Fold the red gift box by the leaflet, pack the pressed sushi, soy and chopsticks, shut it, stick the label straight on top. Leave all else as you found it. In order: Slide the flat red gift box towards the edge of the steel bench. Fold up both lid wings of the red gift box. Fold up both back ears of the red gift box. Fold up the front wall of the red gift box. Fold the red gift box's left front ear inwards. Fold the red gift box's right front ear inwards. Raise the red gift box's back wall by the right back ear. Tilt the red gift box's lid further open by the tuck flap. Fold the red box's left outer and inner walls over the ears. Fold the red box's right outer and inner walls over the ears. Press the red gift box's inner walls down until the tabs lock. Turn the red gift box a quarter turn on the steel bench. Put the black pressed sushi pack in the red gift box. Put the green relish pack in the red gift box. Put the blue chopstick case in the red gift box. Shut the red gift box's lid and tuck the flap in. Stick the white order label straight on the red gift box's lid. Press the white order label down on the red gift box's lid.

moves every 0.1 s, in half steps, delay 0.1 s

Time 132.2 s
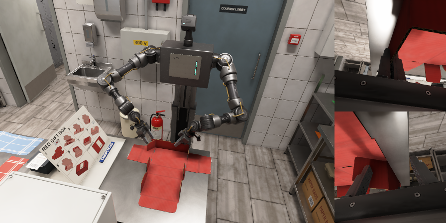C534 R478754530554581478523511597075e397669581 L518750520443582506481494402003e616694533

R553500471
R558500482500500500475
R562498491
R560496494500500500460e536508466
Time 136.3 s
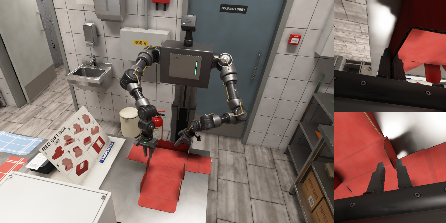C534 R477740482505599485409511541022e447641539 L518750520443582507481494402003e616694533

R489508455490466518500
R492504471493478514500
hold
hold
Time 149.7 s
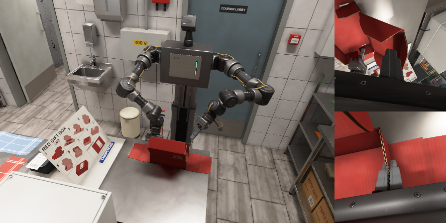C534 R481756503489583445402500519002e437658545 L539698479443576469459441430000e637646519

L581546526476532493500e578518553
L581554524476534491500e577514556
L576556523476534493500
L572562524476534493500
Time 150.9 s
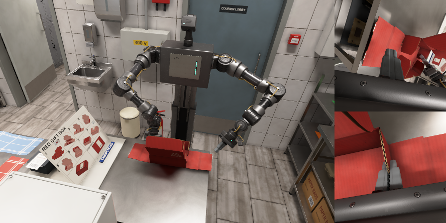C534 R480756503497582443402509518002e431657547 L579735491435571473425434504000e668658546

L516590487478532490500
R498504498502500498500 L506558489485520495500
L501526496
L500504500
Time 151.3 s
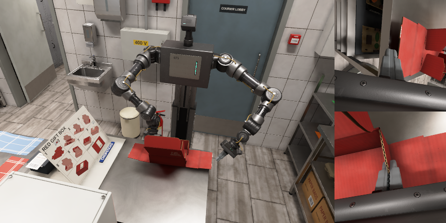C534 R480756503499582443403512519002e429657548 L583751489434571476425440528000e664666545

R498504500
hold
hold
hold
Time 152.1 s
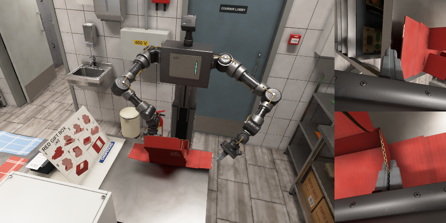C534 R480756503499582443403512519002e429657548 L583751489434571475425440529000e664666545

L493528495e483512489
L484552493
L467550499
L454518505
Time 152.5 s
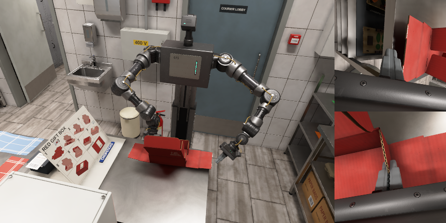C534 R480756503499582443403512519002e429657548 L582754489434571476425440529000e661668543

L457474509
L471442506500500498520
R500504500501500504500 L484432501
R502504500504500507500 L485442499500500500539
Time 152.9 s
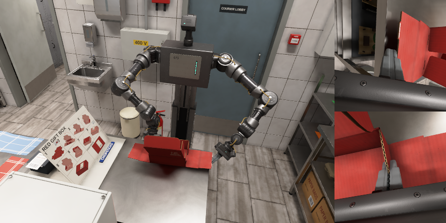C534 R480756503499582443403512519002e429657548 L575754490434571475425441529001e659669542

R504504499504500511500 L479452498498500498500
R504504499504500511500 L471456500495498495530
R504504499502498512500 L458460503494496491500
R502504500502498512500 L448466507494496491518
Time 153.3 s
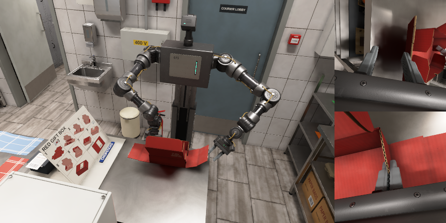C534 R480756503494583444402506520002e433658547 L571743490435572474424442530054e661664541

L429470513e464494465
L415472515498498498500e455502462
L419484515500490508500
R500504500502500500500 L431498512500480518500
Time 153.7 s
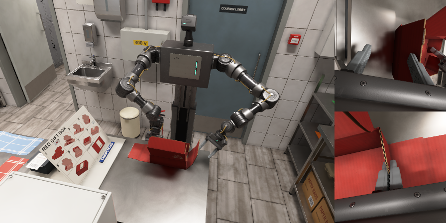C534 R481756503489582444402500519002e437658545 L559737492439574470421446530072e655663535

L445508509501472526500
L448508507499474527503
L442514506500482520500
L433520504500492510494
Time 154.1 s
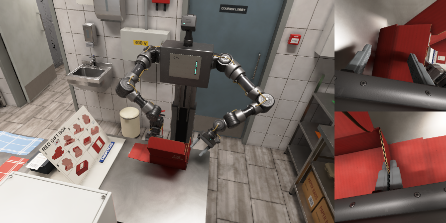C534 R481756503489583445402500520002e437658545 L547737494434565461426435518072e651672536

L435522501500498498500
R500504500 L444520497497500486482
L464518495496500478500
L482516493495500475500
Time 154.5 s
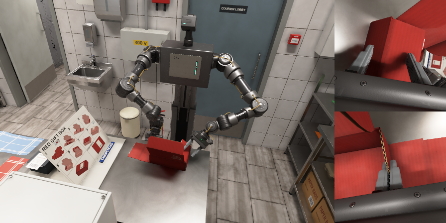C534 R480756503489583445402500520002e437658545 L536741494435563458426434515058e642679534

L494516493494500473500
L496518493494502473494e457486470
L498520492494502471500e455484469
L496520493494502471500
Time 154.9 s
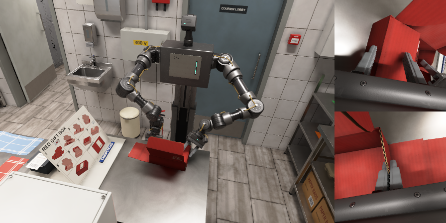C534 R480756503489583445402500520002e437658545 L534743493446572456416448517051e635677529

L496524493494500471500
L498524492494500471500
L501524494494500469500
L503524493495500464500
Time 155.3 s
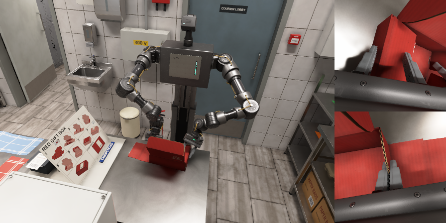C534 R480756503489583445402500520002e437658545 L533746493459578453409464519051e625675524

L505524497495500464500
L505522497493500465500
L507532496493500467500
L509538496494500469485
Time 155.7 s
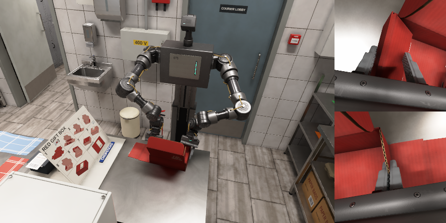C534 R480756503489583445402500520002e437658545 L533750492477583449403485520051e612675520

L513532495496500478500
L518518496500500488467
L522510496
L519510494
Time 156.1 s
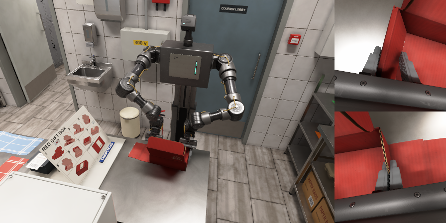C534 R480756503489583445402500519002e437658545 L535754492487583447402499521031e605677520

hold
L511508492499496494490
L511508492499496494490
L507508493499498494490
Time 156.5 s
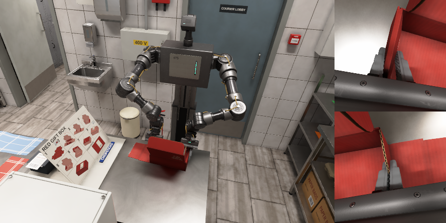C534 R481756503489583445402500519002e437658545 L536754492486584447402498522020e607677520

L507508494499498494491
L503508495499496494492
L503506495499496494492
L503506495499496494493
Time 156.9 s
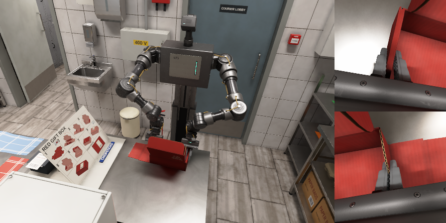C534 R481756503489583445402500520002e437658545 L537754492486584447403498522014e608676520

L503506493499496494493
L503506493499496496494
L501506494497496496494
L501506494497494496495
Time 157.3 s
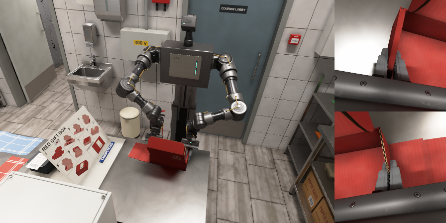C534 R481756503489583445402500520002e437658545 L537754492486584448403498523011e608676520

L501506494497494496495
hold
L499506494497496496495
hold
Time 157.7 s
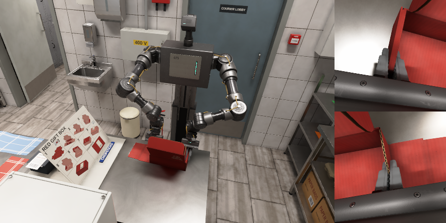C534 R481756502489583445402500520002e437658545 L537755492487584448403499523009e608676520

hold
L499506494500494498500
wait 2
R502504502502498500508 L499512494500494498508
L501520494
L501528494
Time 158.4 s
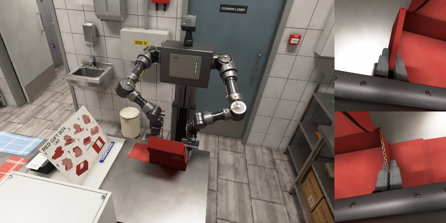C534 R480756502489583445402500520002e437658545 L537755492487584447403500524008e608676520

L501532496500494498508
L501534496
L501536496
L501540494
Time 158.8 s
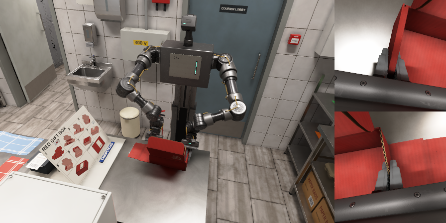C534 R480756502489583445402500520003e437658545 L537756492487585449403499523010e607677520

L501544494
L500542492
R502504498500498500523
R504502497 L500526490
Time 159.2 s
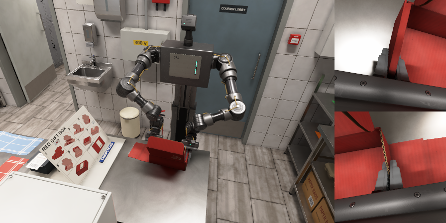C534 R480756503489583445402500520003e437658545 L537758492488587452403499523010e607677521

R504500497 L500514490
R502496498 L500502490
R500488500 L500492490
R500464508 L500490490
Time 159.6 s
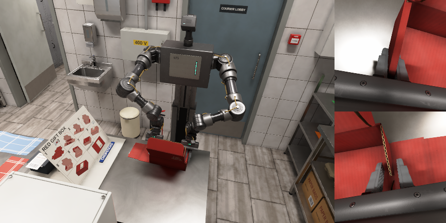C534 R481756503489583445402500519026e437658545 L537758492488587452402499522010e606678521

R503438516
R504422522e498448490
R499426527502500498497
R468446533503498485496 L504502499499500506500
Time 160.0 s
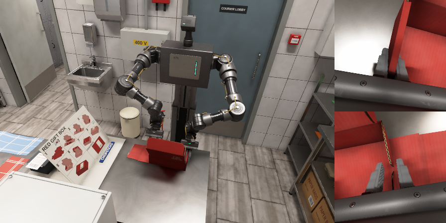C534 R481746506490583445402500519026e436652544 L537756491489584448402500521010e606678521

R431468541503494473500 L504504499500500512500
R403486547503490463497 L504504499501500516500
R399494545502488459500 L500502500499502516500
R398502541500488459497e339512670 L500502500499500513500
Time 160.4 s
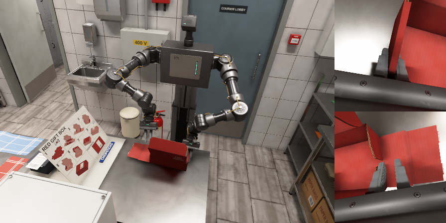C534 R471738513503584446402514516018e413647556 L538756491484584449402494520010e611677521

R403510534500488459500
R403526526500490459497 L502504500499500504500
R405542516500490459500
R411562506500490461497
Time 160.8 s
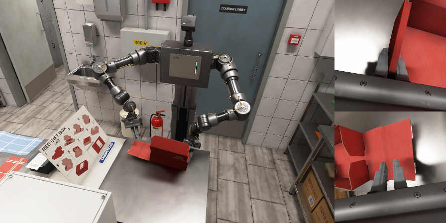C534 R455739520526581448407536510012e388649586 L538756491480584449403489520010e614677521

R428570497499490464500
R456550495499492476497
R481522498
R500502498500500498497
